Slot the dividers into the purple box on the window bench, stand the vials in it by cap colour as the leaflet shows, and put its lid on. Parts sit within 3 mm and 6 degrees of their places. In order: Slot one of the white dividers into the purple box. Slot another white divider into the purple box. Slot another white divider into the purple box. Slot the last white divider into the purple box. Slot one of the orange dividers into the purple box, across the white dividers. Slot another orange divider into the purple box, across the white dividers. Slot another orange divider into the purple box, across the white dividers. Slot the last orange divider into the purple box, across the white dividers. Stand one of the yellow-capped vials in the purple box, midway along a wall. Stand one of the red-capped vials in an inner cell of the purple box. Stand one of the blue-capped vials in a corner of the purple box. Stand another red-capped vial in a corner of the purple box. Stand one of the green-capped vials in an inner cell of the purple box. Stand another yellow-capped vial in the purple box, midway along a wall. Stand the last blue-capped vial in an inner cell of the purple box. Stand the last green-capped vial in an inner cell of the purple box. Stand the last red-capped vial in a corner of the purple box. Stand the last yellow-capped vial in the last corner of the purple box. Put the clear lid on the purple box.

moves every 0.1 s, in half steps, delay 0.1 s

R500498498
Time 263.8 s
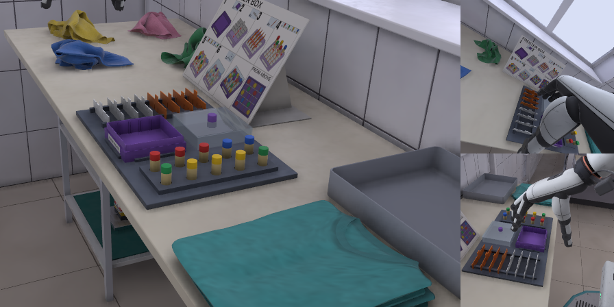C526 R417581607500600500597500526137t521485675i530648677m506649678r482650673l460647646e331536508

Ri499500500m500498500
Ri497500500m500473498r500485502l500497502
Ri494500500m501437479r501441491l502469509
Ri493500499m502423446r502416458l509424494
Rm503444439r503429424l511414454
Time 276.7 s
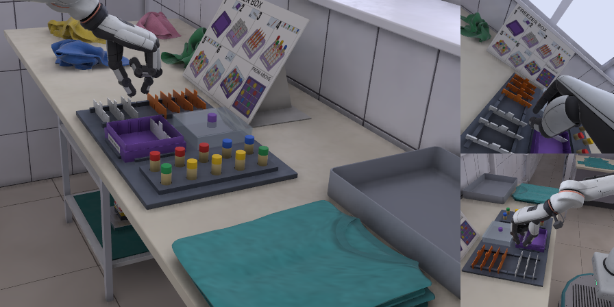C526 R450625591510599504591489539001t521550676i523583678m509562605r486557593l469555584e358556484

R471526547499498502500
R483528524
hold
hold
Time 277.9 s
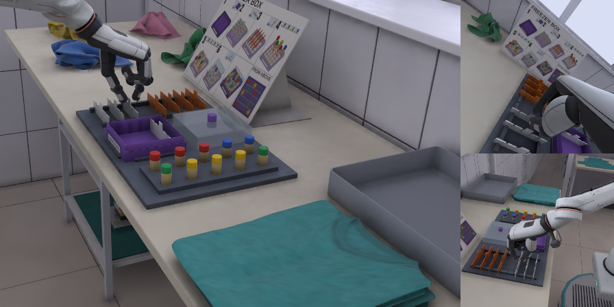C526 R445635598508600504591491540001t521550676i523583678m509562605r486557593l469555584e361556489

R501504498t500504500i500496500
Rt500504500i501495500
hold
Rt500504500i501495500
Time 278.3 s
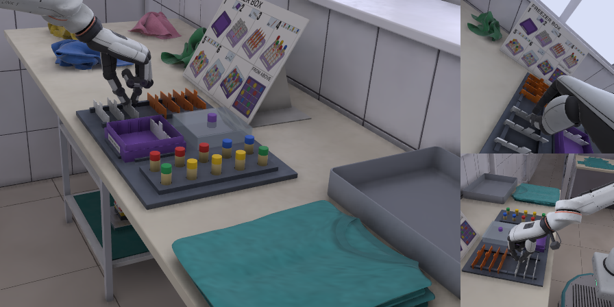C526 R446636598508600504591491540000t521556676i523578678m509562605r486557593l469555584e361556489

Rt500501499i500498499
Rt501506498i501494498m500500498r500500498l501501498
Rt501510496i502490496m500499495r500500496l501501496
R499488497t501512496i502489496r500500496
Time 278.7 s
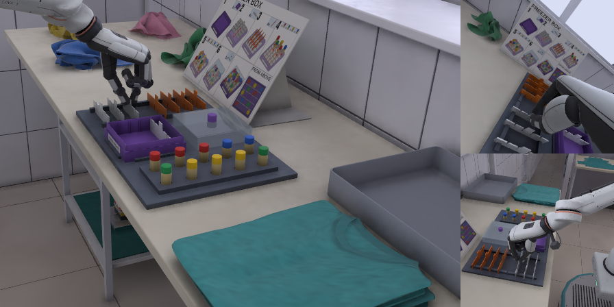C526 R446636598508600504591491540000t522556676i524576678m509562604r486557592l470556583e361556489

R499468497i502489496m500500495r500500496l501501496
R503446491m500500495r500500496l501501497
R509430480r500500496l501501497
R517438455498498499500i501489496m500500496r499501496l500501497
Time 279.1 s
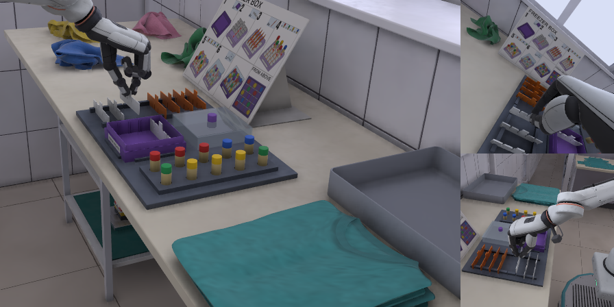C526 R446626596508600504591491540000t522557676i524575678m509562596r486557587l470557578e360556487

R532462426497498497500m500500496r499501496l500501497
R540488408494500498500
R542496402494500498500m500500496r500501496l500501497
R540498402494500498500
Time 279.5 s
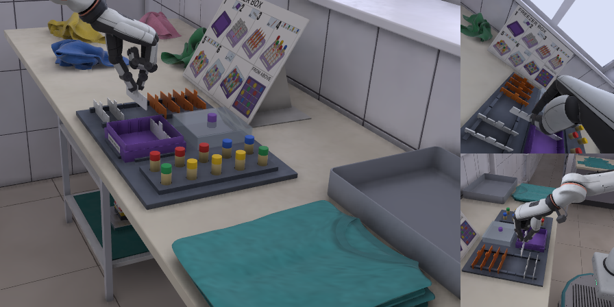C526 R453621581509600501591491541000t521557676i523575678m509562593r486558583l470558575e356555481

R541500400493502496500m500501497r500502498l500501498
R535506415493502496500
R528516436t502511497m500502499r499502499
R518516460496500499500
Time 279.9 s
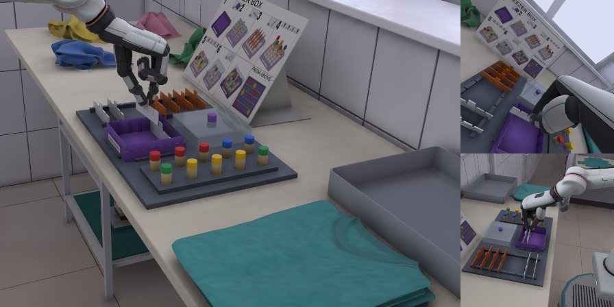C526 R462623560511599498591491541000t521557676i523575678m509563589r486560580l469559573e349556474

R506508481
hold
hold
hold
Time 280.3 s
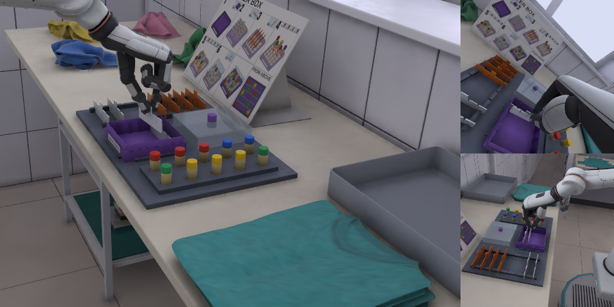C526 R463624558512599497591491541000t521557676i523575678m509564589r485560580l469560573e349556474

R498504499501504496500
R498508499502506494500
R498512499
R498512499
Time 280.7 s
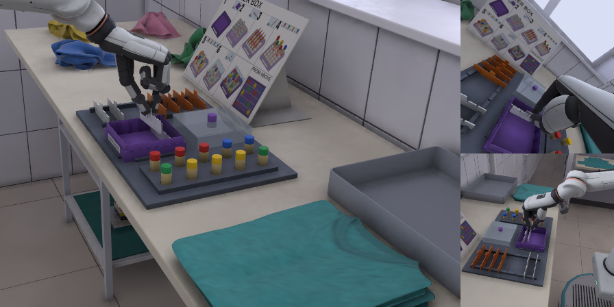C526 R462626558514599497591488539000t521557676i523575678m509564589r485560580l469560573e348556474

R497508503
R497506503
R497506501504500501500
R501510498506500502500
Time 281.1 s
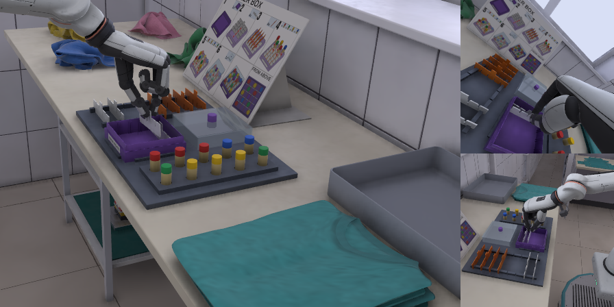C526 R462628558514599498591488539000t521557676i523575678m509564589r485560580l469560573e348556474

R503512492507500504500
R503514491509500505500
R503518492509500503500
R502522494506500502500t501508497i501492497
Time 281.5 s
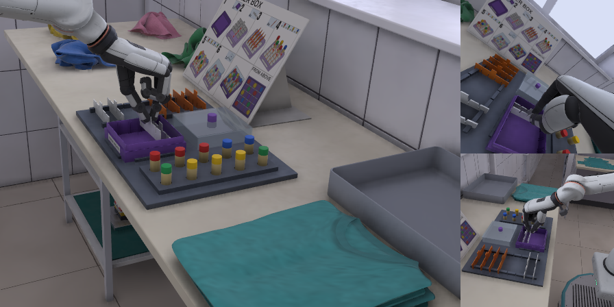C526 R462631558511599504592489538000t521557676i523575678m509564589r485560580l469560573e348556474

R502522494504502501500t500503499i500497499
R499516497t500499500i500501500
R498510499500500500500t500499500i500501500
Rt500498500i500502500
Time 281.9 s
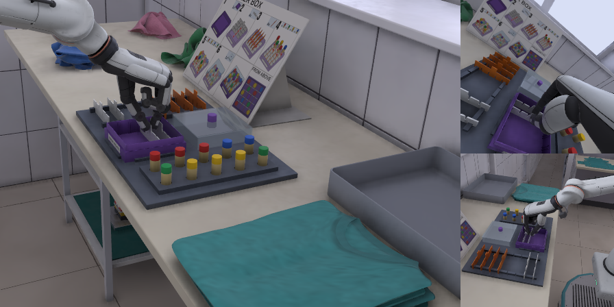C526 R462635557510599505592489537000t521556676i523577678m509564589r485560580l469560573e348556474

Rt501498500i500502500
R499498497t500495500i499505500m500499502r500499502l500499502
Ri499505500m500501505r500498506l500500504
Rm500499507r500499505l500498505
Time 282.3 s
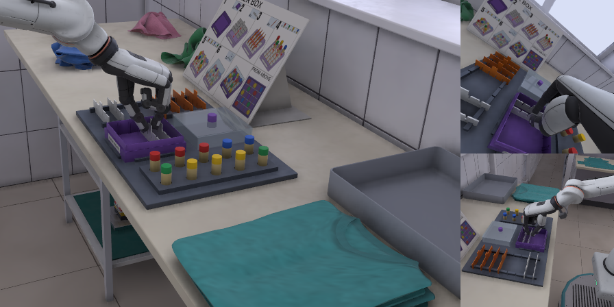C526 R462635557510599505592489538000t521553676i523580678m509564591r485560581l468559574e348556474

Rm499498511r500498509l501497508
Rt500499500
R501496498i499502500m499501505r500499507l501498504
R500476500m500500503r500500503l501500502
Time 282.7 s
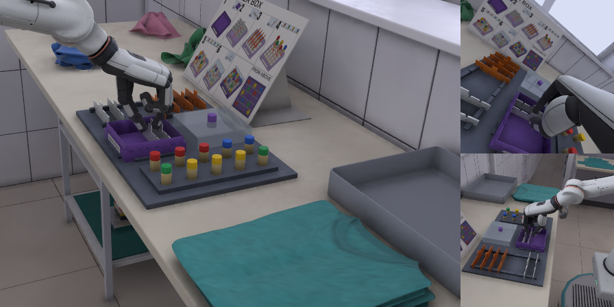C526 R462635557510599505592489538000t521550676i523582678m509562602r486557591l469556582e348556474

R496456505m500500503r500500502l501500502
R481448525m500499502
R467458548499498502500m500500501
R453474569
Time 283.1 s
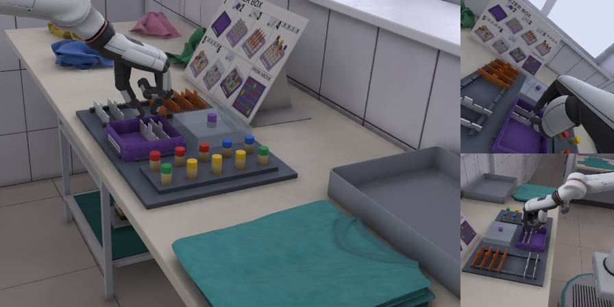C526 R460626561510599505592488538002t521550676i522583678m509562605r486557593l470556584e347556473

R444492578499498502500
R441500581499498502500
R442500582
R444500582501496503500
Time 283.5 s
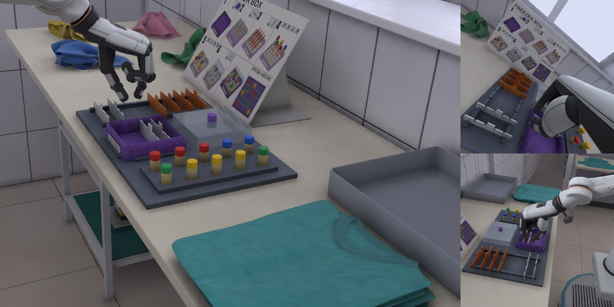C526 R448624578510599504592489539002t521550676i522584678m509562605r486557594l470556584e351556475

R446508577
R461524552
R476534532501498503500
R490526511
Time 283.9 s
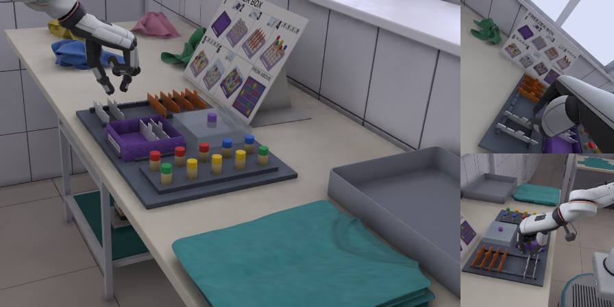C526 R438628592509599504591490540002t521550676i522584678m509562605r486557594l470556584e356555481

hold
hold
hold
hold
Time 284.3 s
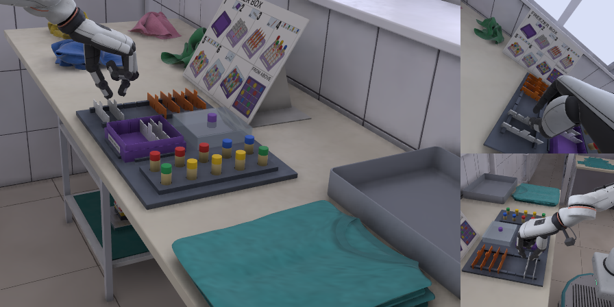C526 R437630593508600505591491541002t521550676i522584678m509562605r486557594l470556584e356555482

hold
R501508498
R501520498
R501524498
R501520498t500502500i500498500
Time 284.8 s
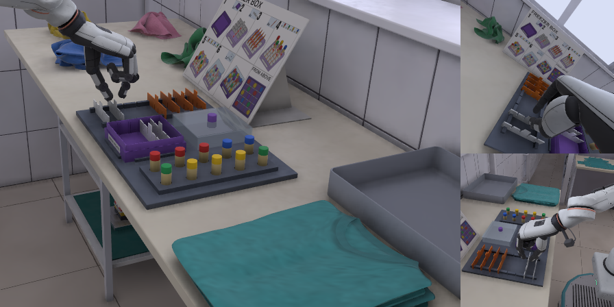C526 R438633593508600504591491541002t521550676i522584678m509562605r486557594l470556584e356555482

R501512498500500500500t500504500i500496500
R499508497
Rt500504500i500496500
Rt500503500i500496500
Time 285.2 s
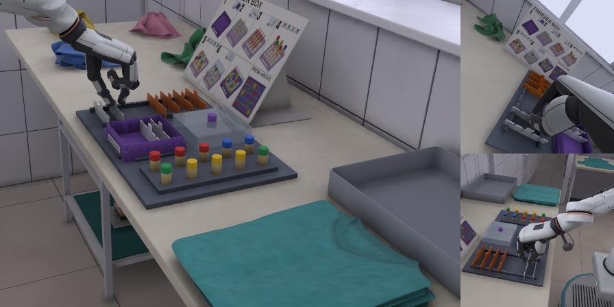C526 R437636593508600504591491541000t521554676i523580678m509562605r486557594l470556584e357555483

R501498498t500503500i500496500
Rt500503500i501495500
Rt500499500i500497500
Rt501504499i501495498m500500499r500500499l500500499
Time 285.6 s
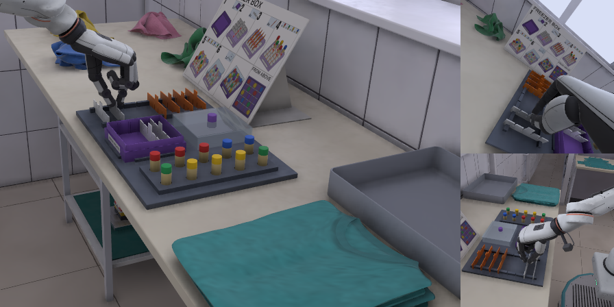C526 R438636593508600504591491541000t521556677i523577679m509562605r486557594l470556584e357555483

R501496498t501509497i501491496m500500495r500500496l501501496
R501478498t501513496i502490496
R501458496i502490496m500500495r500500496l501501496
R505438485498500499500i502489496m500500496r500500496l501501497
